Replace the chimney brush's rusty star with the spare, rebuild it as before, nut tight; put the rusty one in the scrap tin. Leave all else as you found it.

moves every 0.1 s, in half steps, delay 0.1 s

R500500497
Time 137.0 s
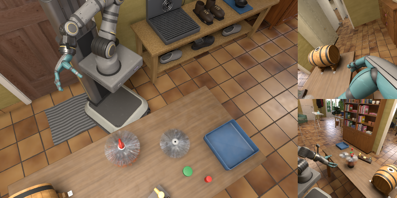C561 R417660358552540425415532459081t513490603i518589604m503590605e456639472

R500496497
R502484499e500484500
R502466499e500466500
R502450499e500452500
R500440497e502448499
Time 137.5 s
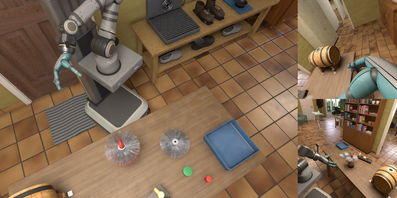C561 R417657358552540424415532459081t513490603i518589604m503590605e456636472

R500440497e502448499
R500444497e502448499
R500448497e500450500
R500452497e500452500
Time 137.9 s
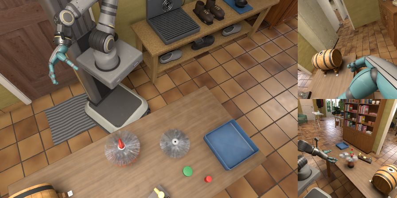C561 R417646358552540424415532459081t513490603i518589604m503590605e456627472

R502454499e500454500
R502456499e500452500
R502462499e497450503
R500476497e497462503
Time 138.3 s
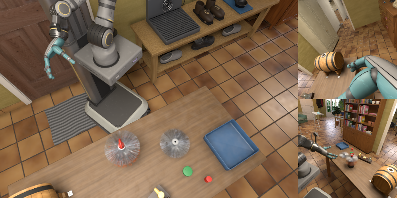C561 R417637358552540425415532459081t513490603i518589604m503590605e456618472

hold
hold
hold
hold
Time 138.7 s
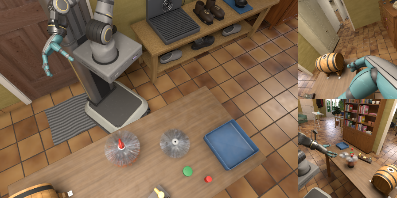C561 R417635358552540424415532459081t513490603i518589604m503590605e456613472

hold
hold
Re513500491
hold
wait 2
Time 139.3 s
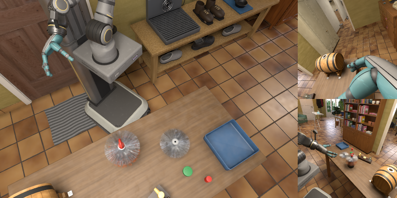C561 R417634358552540424415532459081t513490603i518589604m503590605e457613471

hold
B503503500
B512510500
B522518500
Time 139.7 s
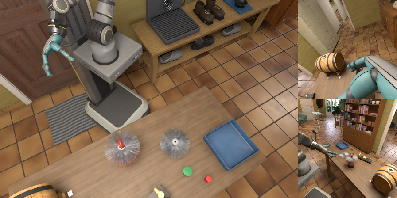C561 R417634358552540424415532459081t513490603i518589604m503590605e458613471

B532526500
B539533500
R504498499 B545537500
B547539500
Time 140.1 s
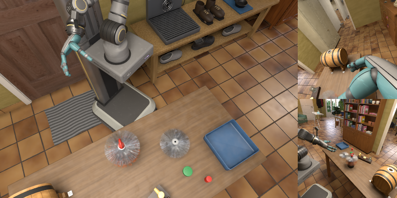C561 R437635358552540425415532459081t513490603i518589604m503590605e474613472

B548539500
B546538500
B541534500
B534528500
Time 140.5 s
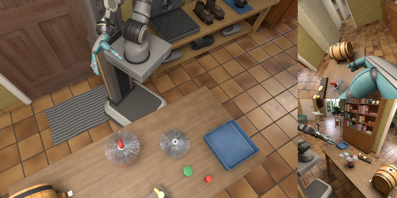C561 R464634359552540424415532459081t513490603i518589604m503590605e501613472

B525521500
B515513500
hold
hold
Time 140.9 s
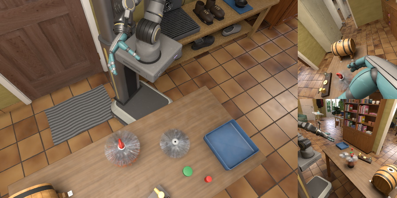C561 R476634359551540424415531459081t513490603i518589604m503590605e516613472

hold
hold
hold
hold
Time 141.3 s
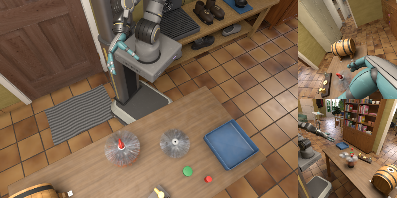C561 R475634359552540424415532459081t513490603i518589604m503590605e516613472

R494502478509490516500t500501500i500499500m500499500
R490504458516480534500t500505501i500495501m500495500
R484510439523470548500t500504501i500494501
R484514432523464551500t500508501i500493501m500495500
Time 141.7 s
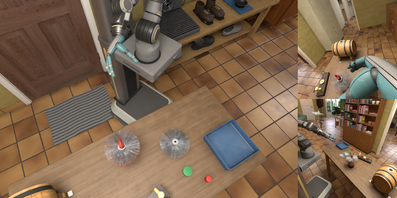C561 R474635355551551431415523454081t513493604i518585605m503587605e513610469

R485520428523460551500i500495500m500495500
R485526425525458550500t500504500m500495500
R488532423523456548500t500510501i500494501m500496500
R490536421522454547500t500500499i500501500m500498500
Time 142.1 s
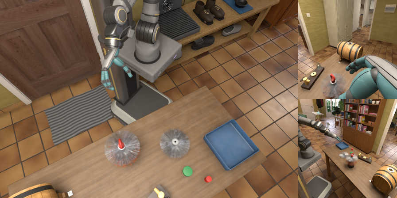C561 R471640343545577454424506435068t513499605i518579605m503581605e503601456

R492542420520452544500t500499500i500501500
R493550419518450542500
R495558417517448541500t500498500
R496564416514446541500
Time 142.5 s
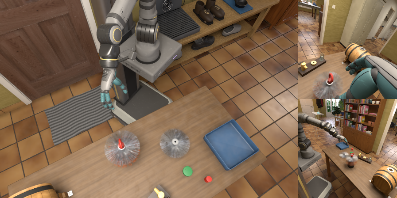C561 R469648329532592478448497415067t513500605i518579606m503580605e495596438

R498570415513444539500
R499576416513442536500
R500580421510444533500
R502580426506446529500
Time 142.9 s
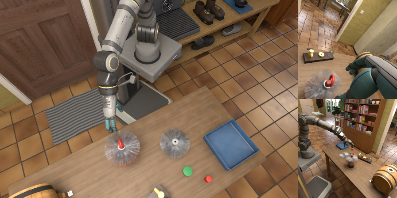C561 R468662314514599495482497402068t513499605i518579606m503580605e491598417

R504568441504456523500
R503552458503466516500
R502530477
R502512490500492503500
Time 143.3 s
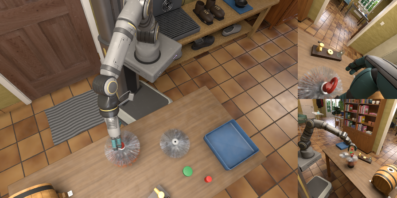C561 R467674304501600500509500400068t513499605i518579606m503580605e487604402

hold
hold
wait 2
R516504481501500502500
R528512462504500502500
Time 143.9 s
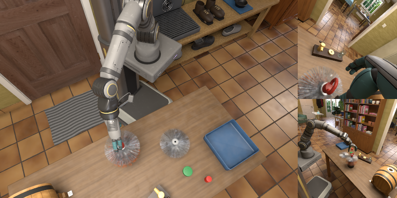C561 R468675304500600500511500401068t513499605i518579606m503580605e487605400

R535532449506500500500
R529552451506500500500
R515564468506500500500
R499564487504500502500
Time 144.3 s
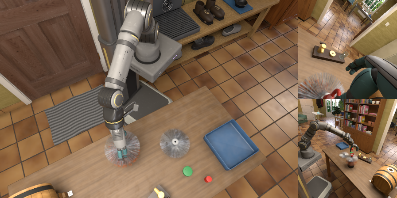C561 R472680296500600503511503401068t513499605i518579606m503580605e488610393

R487542503
R479520510
R477504510
R476500505
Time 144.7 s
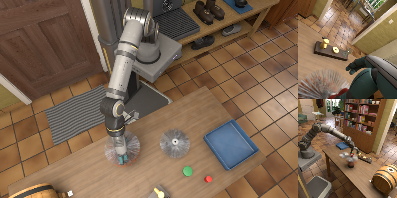C561 R471688295499600505511505401068t513499605i518579606m503580605e487613389

R473498497
R472500490
R477500483t495500500
R485498476
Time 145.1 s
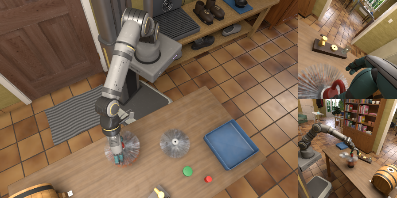C561 R467688296499600505510505401068t516498605i518579606m503580605e485614389

R495498473t495502500
R501498470t496503500
R510500472
R519500476t499505501
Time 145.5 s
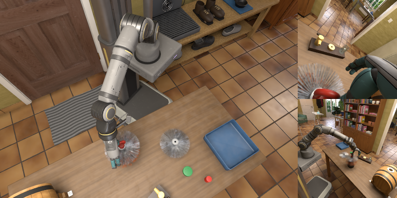C561 R465688291499600505511505401071t511496604i518579606m503580605e484617386

R525498483t501505501
R529500491t503505501
R531500499t505504501
R531500508
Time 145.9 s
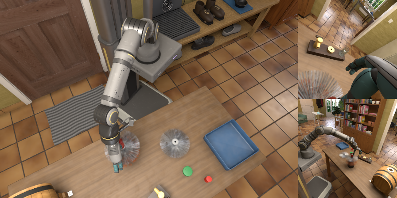C561 R468688288499600505511505401068t508499604i518579606m503580605e485619384

R527500516t506502500
R521500524t507500500
R511500528t506497500
R504500529t505495500
